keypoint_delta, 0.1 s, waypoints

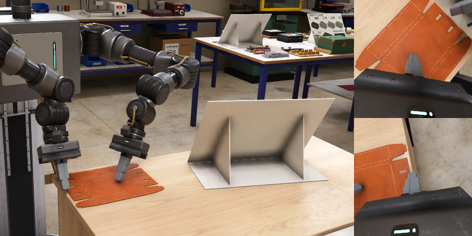R -281 640 1221, 25 87 -43, -86 0 -50, 0. L -136 645 1305, -26 86 -45, -87 0 50, 0. Base. Camera 1514, 2 32 95, 100 -6 0

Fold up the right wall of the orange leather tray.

R502512500499500499499500499 L507505504502502502502502502 B500500501
